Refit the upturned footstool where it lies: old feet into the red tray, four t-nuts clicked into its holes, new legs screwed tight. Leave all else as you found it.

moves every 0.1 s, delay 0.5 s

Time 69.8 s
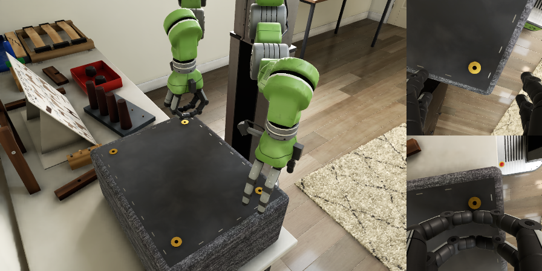C539 R488630430500600500589500547000t518492630i518505630m482508630r482495630e489589504 L537630364500600500560500580126t519574647i518427647m482426647r482573647e544591437

Ri500541500m500538501r500459500
Rt500483497i500523496m500521497r500477496
Rt500492498m500510497
Rm500505499
Rt500497499r500499499
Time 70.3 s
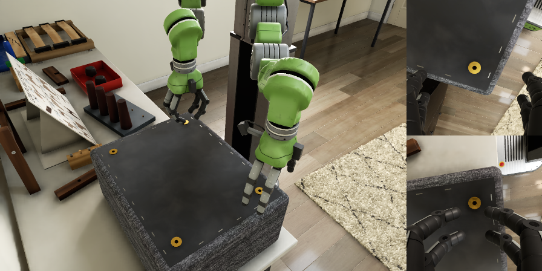C539 R488630430500600500589500547071t519454649i518541650m482542649r482459650e489589504 L537630364500600500560500580126t519574647i518426647m482425647r482574647e544591437

Rt500499500
R500498502t500506501i500497500m500497500r500503500 L500498502t500497500i500502500m500503500r500497500
R499492503t500512501i500492500m500491500r500508500 L497491503t500491500i500508500m500509500r500492500
R496487505t500512500i500489500m500489500r500512500 L490483506t500489500i500511500m500511500r500489500
R487487513t500509499i500490499m500490499r500511499 L475484514t500490499i500510499m500510499r500490499
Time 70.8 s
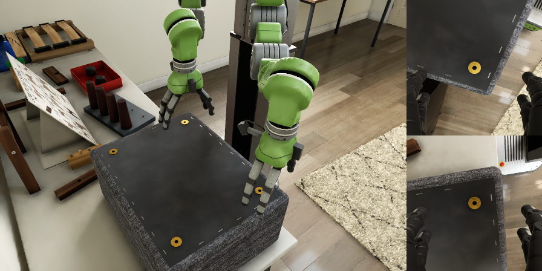C539 R488630430500600500589500547126t519426646i518574647m482574647r482426647e489589504 L537630364500600500560500580126t519574647i518426647m482425647r482574647e544591437

R477491522t500506499i500490499m500490499r500511499 L460491521500501500500t500492499i500510499m500509499r500490499
R470498527500499500500t500505500i500490500m500489500r500511500 L451498526500508500500t500494500i500511500m500510500r500489500
R469502528500498500500t500505500i500488500m500488500r500512500 L449501528500516500500t500495500i500512500m500511500r500488500
R469505528500497500500t500506500i500488500m500488500r500513500 L451503531500524500500t500494500i500512500m500511500r500488500
R470506527500496500500t500507500i500489500m500488500r500512500 L454503533500530500500t500493500i500512500m500511500r500488500
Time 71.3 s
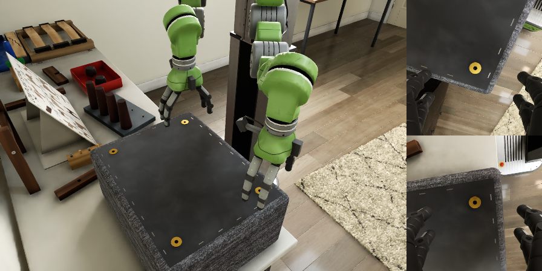C539 R487627431500600500588500547110t519438647i518564647m482564647r482437647e488588506 L534626365500600500560500580112t519564647i518436647m482436647r482564647e542589439

R471506527501496500500t500508500i500488500m500488500r500512500 L456503535500534500500t500492500i500512500m500511500r500488500
R471506527501496501500t500508500i500488500m500488500r500512500 L458503537501534501500t500492500i500512500m500511500r500488500
R470506527500496501500t500509500i500488500m500489500r500510500 L459503541501534501500t500491500i500511500m500512500r500489500
R469506527500496500500t500509500i500495500m500495500r500505500 L461503543500534501500t500491500i500505500m500506500r500495500
R469506528501497500500t500510500i500495500m500496500r500503500 L462503544500534500500t500490500i500504500m500505500r500496500
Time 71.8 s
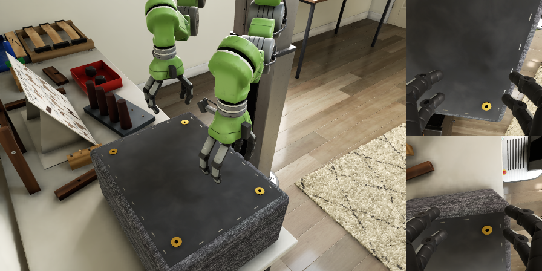C539 R471627444500600499587500549084t519447647i518547647m482546647r482455646e482592518 L509626379500600500579500562084t519553647i518453647m482452647r482546647e534590449

R469505528501497501500t500504500i500498500m500498500 L464503545501533500500t500492500i500501500m500501500r500499500
R470505527500496501500t500503500i500491499m500492499r500508499 L466503546501533500500t500497500i500508499m500508499r500492499
R470506527500496500500t500502500i500499500m500499500r500501500 L467503547500534501500t500499500i500502500m500503500r500499500
R470506527500496500500t500505500 L468503547500534501500t500499500m500501500r500499500
R470506527500496500500t500501500i500502500m500501500r500498500 L468503548501533500500t500494499i500504499m500505499r500496499
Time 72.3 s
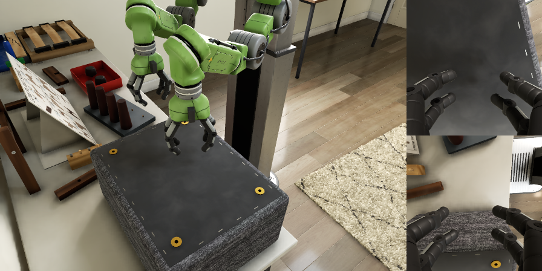C539 R455630458501600499583500556055t519461647i518532647m482532647r482468647e478594528 L488628399500600499600500505056t519539647i518468647m482466647r482532647e530591460

R470506527500496501500t500504499i500495499m500495499r500505499 L469504548501533500500t500498500i500499500m500499500r500501500
R470506527501496501500t500503500i500501500m500501500r500499500 L469504549501534500500t500499500i500501500m500501500r500499500
R470506527501496501500t500502500 L470504549501534501500t500499500i500497500m500497500r500503500
R470505526500496500500 L469503548500533501500t500499500i500498500r500502500
R470506527500496500500m500501500 L469505548500533501500
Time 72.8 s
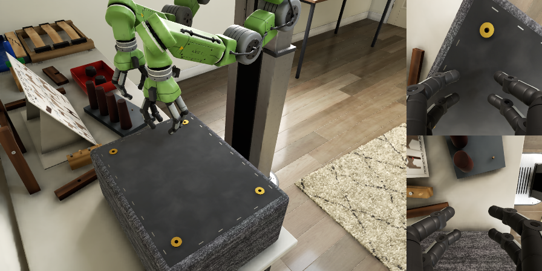C539 R439633472500600499579500561045t519468647i518529647m482529647r482471646e475596536 L470630423500600499584499446046t519533647i518471647m482471647r482528647e527592469

R470506527500496500500 L469506546501533500500
R470506527500496501500 L468509546501534500500
R470505526500496501500 L467511545501534501500
R470505526501497501500 L466512543501534501500
R470505526500497501500 L466512541500533501500
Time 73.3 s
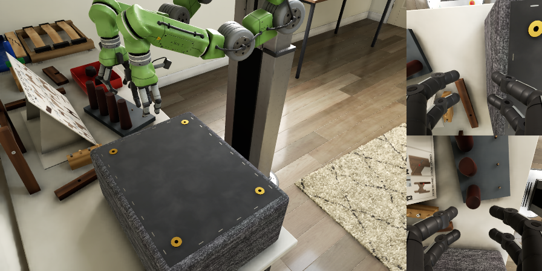C539 R423637485501600500574500567043t519470646i518529647m482530647r482471646e471597542 L453632448500600499539499408043t519530646i518471646m482470646r482529646e522592475

R474505524500496500500 L468511537500533501500
R478504521500496500500 L472510531501533501500
R484502515500497501500 L479507522501528501500
R490501509500498501500 L487504514500520501500
R496500504 L495501506500511501500
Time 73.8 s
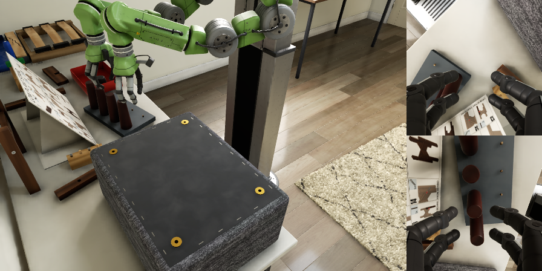C539 R407640499500600500570500572044t519470646i518530647m482530646r482470646e466597545 L436638472501600500478500402043t519530646i518471646m482470646r482529646e509591480

L499499501
L502500499501500501500
hold
hold
hold
